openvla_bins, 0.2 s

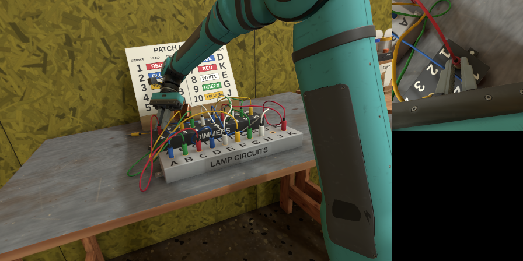R -122 -14 740, -18 95 -27, -91 -6 41, 12. Camera 312, -11 -92 -36

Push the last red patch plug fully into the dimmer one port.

128 125 128 128 128 127 63
